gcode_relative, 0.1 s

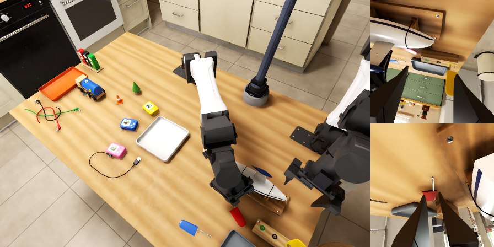R 421 168 32, 13 54 -83, -97 24 0, 21. L 322 311 121, 55 -12 -83, 6 99 -10, 75. Camera 640 259 711, -40 -45 -80, -67 74 -8

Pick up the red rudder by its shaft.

T1 G91 G1 X0.1 Y1.3 Z-4.7
